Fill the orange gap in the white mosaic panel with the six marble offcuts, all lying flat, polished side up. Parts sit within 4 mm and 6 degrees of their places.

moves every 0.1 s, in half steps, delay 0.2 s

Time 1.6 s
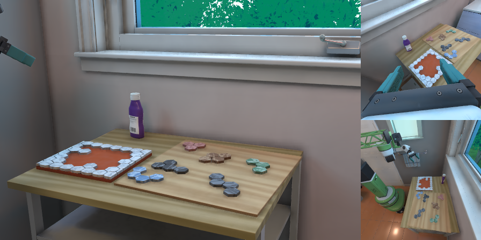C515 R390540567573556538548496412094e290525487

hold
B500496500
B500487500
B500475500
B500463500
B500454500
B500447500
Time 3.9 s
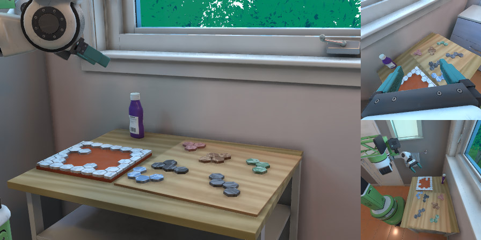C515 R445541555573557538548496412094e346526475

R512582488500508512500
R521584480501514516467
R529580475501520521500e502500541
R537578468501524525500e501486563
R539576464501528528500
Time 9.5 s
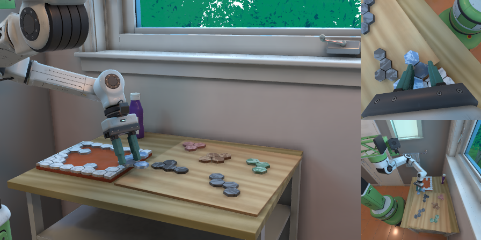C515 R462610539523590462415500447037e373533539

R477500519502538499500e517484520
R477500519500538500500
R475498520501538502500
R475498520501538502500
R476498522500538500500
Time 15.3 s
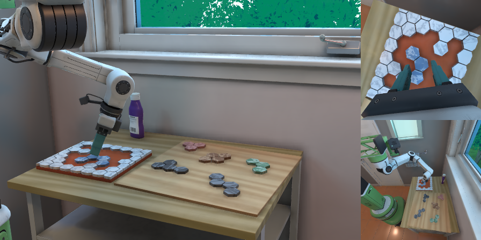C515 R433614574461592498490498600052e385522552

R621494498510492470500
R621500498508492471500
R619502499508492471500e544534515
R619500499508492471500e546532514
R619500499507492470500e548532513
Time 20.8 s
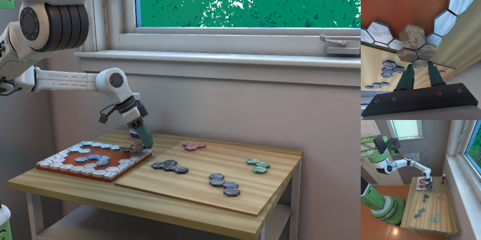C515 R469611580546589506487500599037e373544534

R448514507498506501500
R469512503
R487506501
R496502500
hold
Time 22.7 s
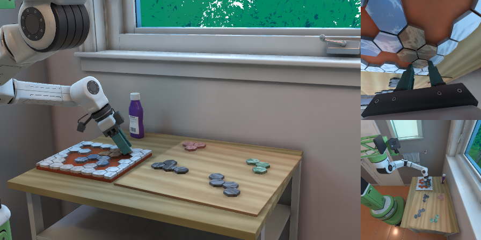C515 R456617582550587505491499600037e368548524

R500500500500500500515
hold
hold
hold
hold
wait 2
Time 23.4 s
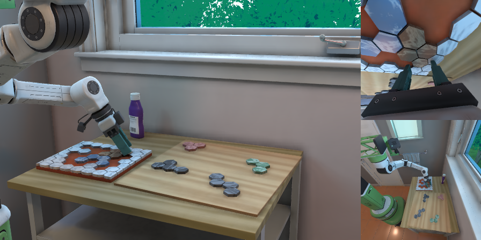C515 R456617582550587505491499600052e368548524

hold
R506486501498498501500
R513474502498494501500
R525470506498486504500
R537472510499476506500
R548478513497470507500
R556486515497466507500
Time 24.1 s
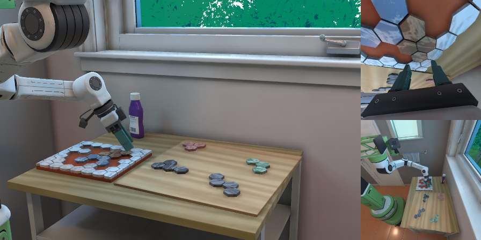C515 R459613583548587507485501599052e368546527

R559494515497466507500
R559498515496464505500e548494550
R559500515498464504500
R558500514500464504500
R558500514501462502500
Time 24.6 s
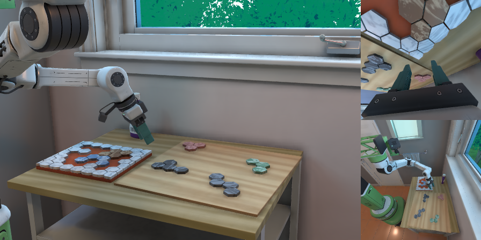C515 R474609587539590517456502590052e378543539

R557498516501462502500
R557498516501464502500
R558500514503464501500
R556502515503464498500
R556504515503464498500e569516523
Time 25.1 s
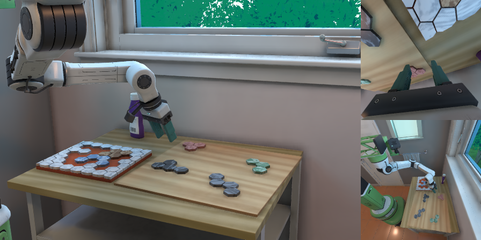C515 R490610591529591529428500570052e394546549

R554510516505466497500e569514521
R552514512505468497500
R540516508505474497500
R528516506503482498500
R515512505502490499500
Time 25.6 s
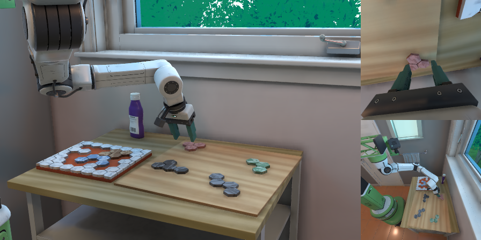C515 R506612595519589541409500540052e415552555

R507506503
R504502500
hold
R500500500
hold
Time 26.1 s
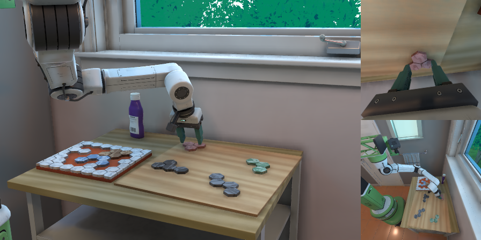C515 R509615596516589543406500534052e418554555

hold
R499506498
R497514499503498501500
R498518501
R500514500
R500508500
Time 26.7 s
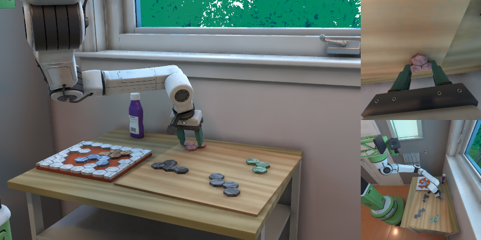C515 R509617596516588545406500534052e418555555

hold
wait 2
R499498498500500500473
hold
R500500500
hold
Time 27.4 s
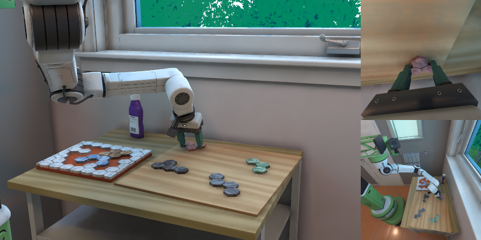C515 R509618596516588545406500534052e418556554

hold
hold
hold
hold
R497484499
R492470498
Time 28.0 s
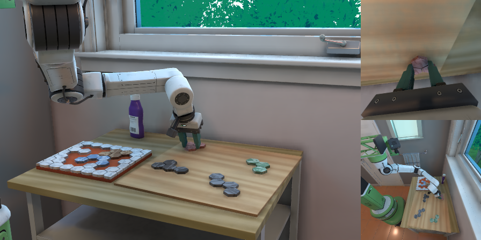C515 R509618596516588545406500534037e418556554

R474462495500502500500e470480505
R451464490e448478497
R424472484500502500500e423484482
R404484477498502501500e405490467
R392494477498502501500e396492454
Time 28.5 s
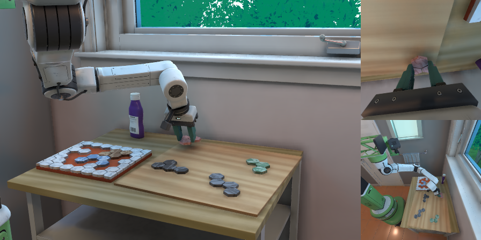C515 R503612595516588545406500535037e412552554

R389498477500504500500e395486445
R389498477e398482438
R388500475498502501500e404480432
R388500475498504501500e408474427
R389500477e412468423
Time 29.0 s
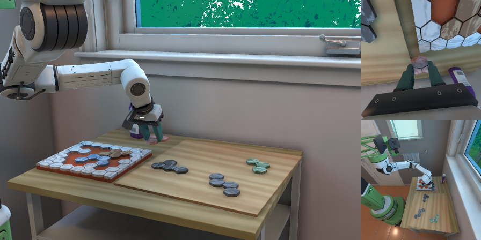C515 R471609588517588544407500537037e379548537

R389500477500502500500e419464418
R391500476500504500500
R391500476
R389502477498502501500
R395508478498502501500
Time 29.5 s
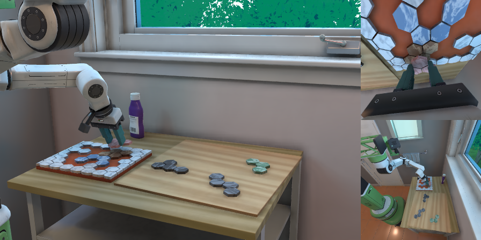C515 R444610582519588543408500540037e361540519

R403514480500502500500e464458431
R421516483500502500500
R443514488500502500500
R470512493
R486506497
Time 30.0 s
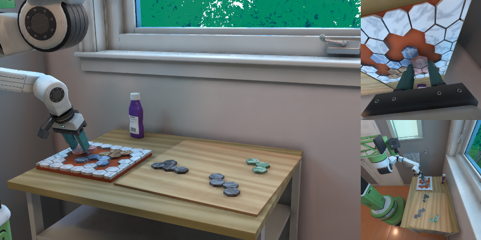C515 R417612576519589542409500542037e350530499

R494502499
hold
hold
hold
hold
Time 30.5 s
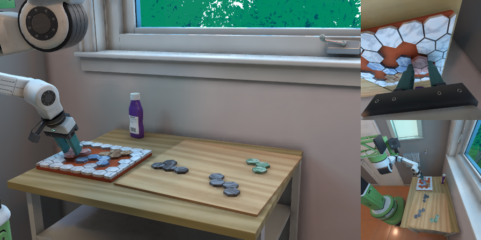C515 R413614575520589542409500543037e349529496

R501500502502500499500
R501504502502498499500
R500508500498498501500
R500508500493500504500
R500508500489500505500
R500506500489500505500
hold
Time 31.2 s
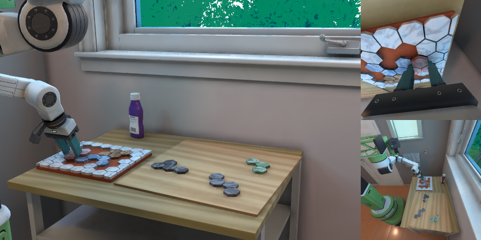C515 R413616576518590540409500542037e349529499

hold
hold
R500498500500500500515
hold
hold
hold
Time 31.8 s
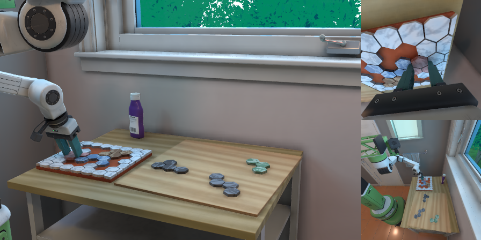C515 R413617576517592536409500542037e350528501

hold
hold
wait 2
R509490499500498500500
R522478498
R545472496500496500500
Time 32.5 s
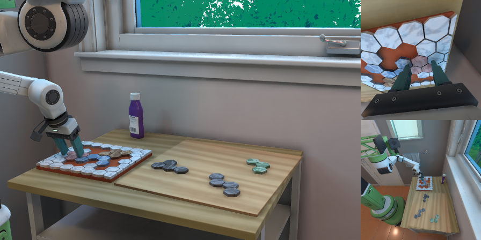C515 R413617576517592536409500542052e350528501

R567472491500492500500
R588480490500490500500e528530553
R600488490501488502500e539542567
R606494489501488502500e550552573
R606496489500488500500e560556574
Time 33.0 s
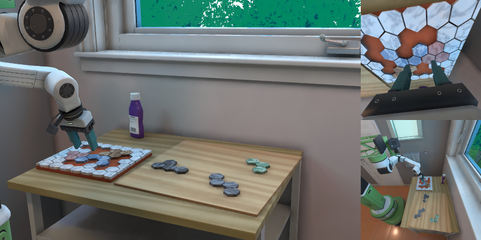C515 R427611574515592537407500537052e353532508

R606498489500488500500e570556575
R606500489500488500500e579556574
R606500489500488500500e588554570
R604500490503488501500e595550566
R604500490503488501500e602546562
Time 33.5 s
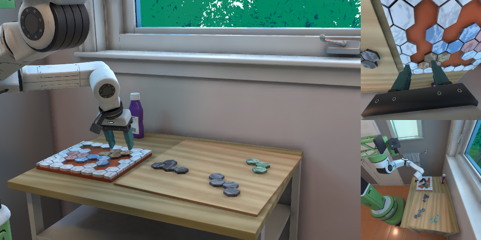C515 R456610571510592539403500526052e370546528

R605500487500488500500e607542556
R605498487502488499500e611538547
R604500490503488501500e614532540
R604500490503488501500e617526533
R606498489502488499500e617520526
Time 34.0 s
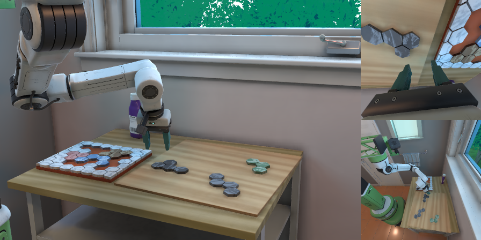C515 R485610568505591540401499514052e398559544

R605498487502488499500e616514520
R605500487502488499500e617508515
R606500489503490498500e616502508
R606500489504490500500e613498501
R604500490504488500500e613492493
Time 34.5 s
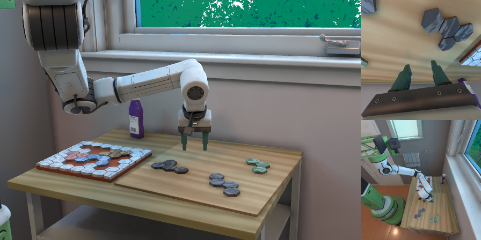C515 R516610565500591542400499501052e437563552

R604504490503488498500e610488488
R600510490503490498500e603488484
R592514490502492499500e594488477
R573516493502494499500e575490477
R552516496503494498500e552492482
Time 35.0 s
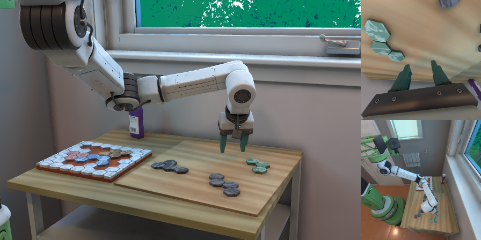C515 R544612561495590544400499490052e467561547

R531512500
R514506500
R506502501
hold
hold
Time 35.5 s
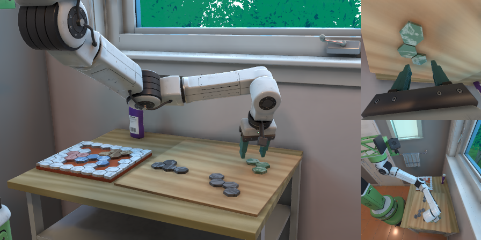C515 R554615561494589545401500486052e475559544

hold
hold
R500506500
R498512501
R498516501
R500512500
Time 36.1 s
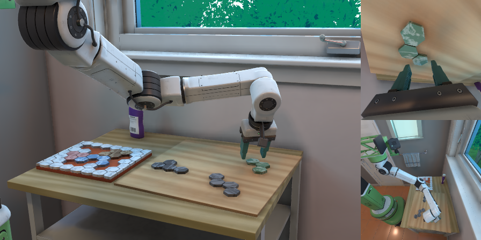C515 R554617561494589545401500487052e475560544

R502508499
R500502500
hold
hold
R499500498500500500473
hold
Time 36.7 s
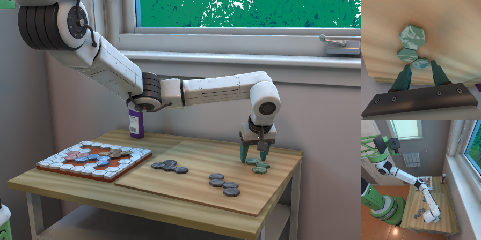C515 R554618561494589545401500487052e475561544

hold
hold
hold
hold
hold
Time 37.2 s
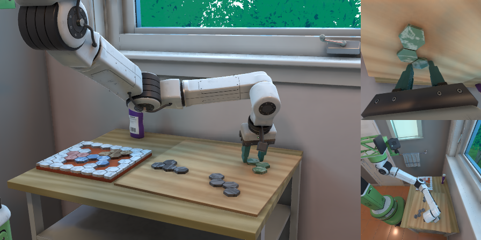C515 R554618561494589545401500487037e475561544

hold
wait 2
R498484501
R493470500500504500500
R477462500499510498500
R454464502500516500500
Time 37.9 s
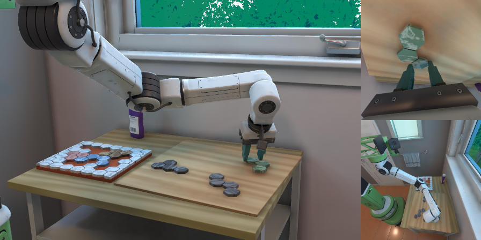C515 R554616561494589545401500487037e475561544

R430472505500526500500e412502533
R412484505498534501500e388504532
R401492507498538501500e373506522
R399498504498538501500e367504514
R397500505500538500500e364496509
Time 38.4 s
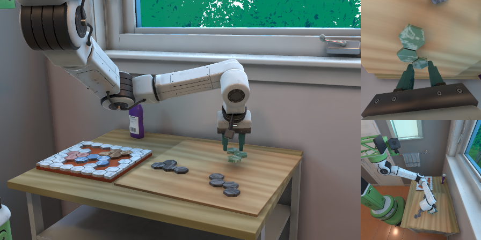C515 R534609562507589545401501514037e448561552

R397500505500538500500e362486501
R397500505498540501500e361476492
R396500503498540501500e362468482
R396500503498538501500e365458475
R398500502498538501500e368448469
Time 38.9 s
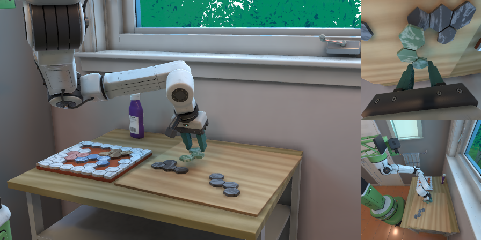C515 R509609563521589540411501546037e418559552

R398500502500540500500e373436461
R396500503500540500500
R396498503498538501500
R398498502498538501500
R398498502500538500500e422404454
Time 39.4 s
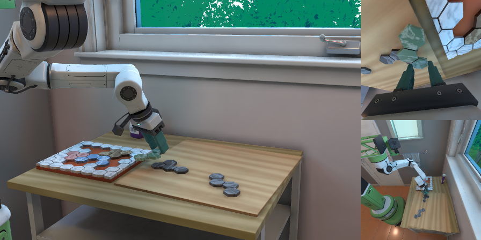C515 R481610564534589530434500575037e382544543

R399500504500538500500e435414451
R402502504500538500500e438458430
R405502502500536500500e445492419
R407506501500536500500e451520410
R408512500500536500500e466532418
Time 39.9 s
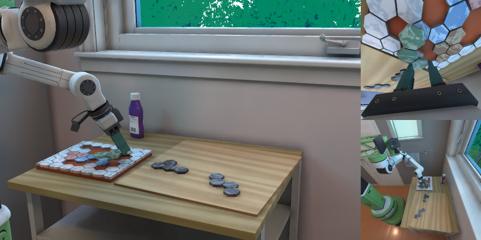C515 R451610564543589515466500594037e358524523

R425516500500532500500e479522443
R443516500500524500500e489512467
R465512500500514500500
R481508500501508502500
hold
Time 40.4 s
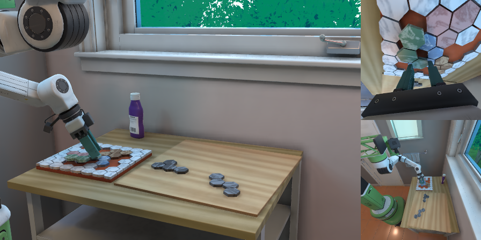C515 R433614565545589504489501599037e353529509

R497500499
hold
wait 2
R500502500
R500504500501500497500
R500506500501500494500
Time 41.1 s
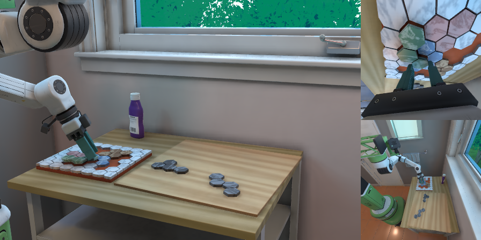C515 R432614565545589504492500600037e352530508

R500508500500500493500
R502508499500500493500
R499504498500500493500
hold
hold
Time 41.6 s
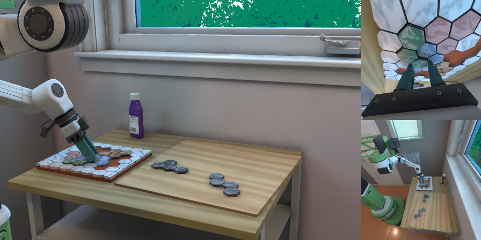C515 R432616565550587504492500600037e352535504

hold
R500500500500500500515
hold
hold
hold
hold
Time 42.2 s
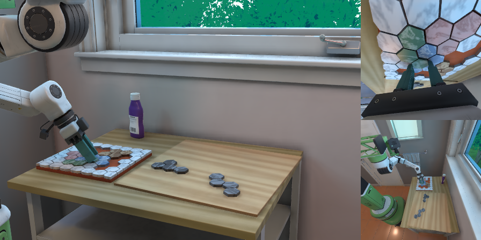C515 R431617565551586504492500600046e352535504

hold
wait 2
R510488496500498500500
R522476494498494501500
R544470484498488504500e499468524
R566472478499482506500e506462543
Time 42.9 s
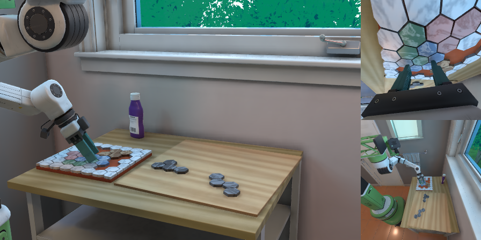C515 R433615564551586504491500600052e352534504

R585480471499476506500
R598488465497472507500
R604494464496470505500
R606498465496470505500
R604500466498470504500
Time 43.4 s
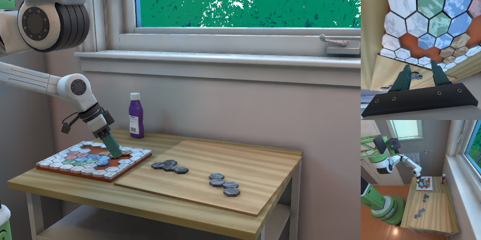C515 R457610556544589513468502595052e358530520

R604498466498468504500
R603498465499468503500
R603500465500470504500
R603500465499470503500
R604500466501470502500
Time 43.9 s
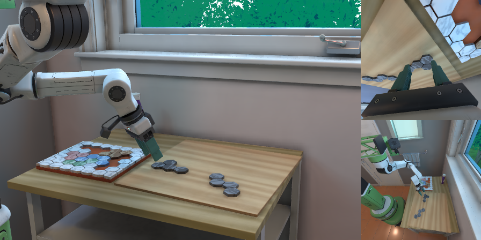C515 R485610546536591523443501582052e382555535

R603502465503468501500
R603506465503470501500
R598510465503472501500
R590516468502474499500
R571518475503478498500e591532484
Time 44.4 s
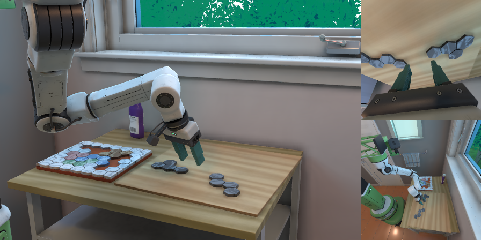C515 R511610538528591532424500565052e411572539

R551518483503486498500
R530512491502492499500
R514506496
R504502500
hold
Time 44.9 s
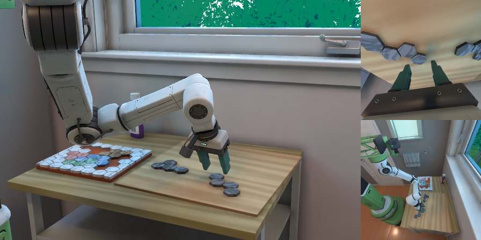C515 R526615532523590537415500552052e434581535

hold
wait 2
R500508500
R500516500
R498518501
R498514501
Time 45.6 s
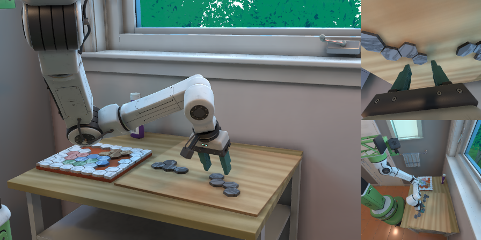C515 R526616532523590537415500553052e434581534

hold
R502502499
hold
hold
R499498498500500500473
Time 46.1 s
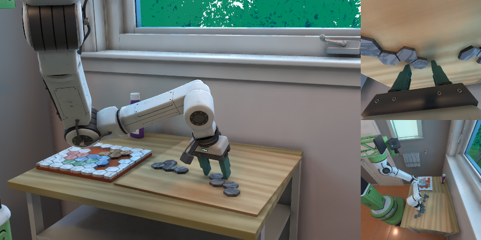C515 R526619533523590537415500553052e433582534

hold
hold
hold
R500500500
hold
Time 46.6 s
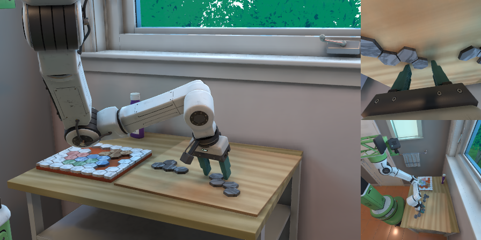C515 R526619532523590537415500553044e433582533

hold
hold
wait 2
R498486501
R493470504500502500500
R478462514500508500500
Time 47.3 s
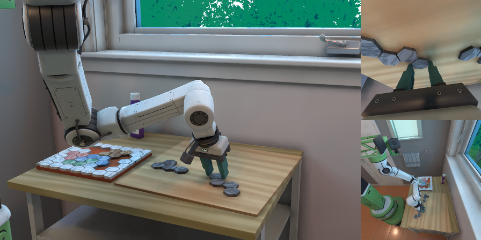C515 R526618532523590537415500553037e433582533

R461464524500516500500
R440474537500524500500e414460528
R422484546500530500500e384448525
R411492550497534499500e367440514
R409496551498534501500e367434502
